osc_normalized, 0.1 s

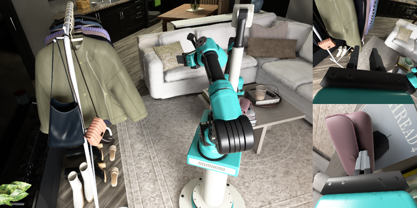R -66 -702 200, -18 22 -96, 98 -8 -20, 0. L 209 136 941, 87 -41 -27, -42 -91 -1, 29. Camera -83 1087 1360, 35 -75 -56, -92 -38 -7

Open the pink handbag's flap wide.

[-0.002, 0.000, -0.017, 0.000, 0.000, 0.000, 1.00, 0.000, -0.001, 0.000, 0.000, 0.000, 0.000, 0.37]
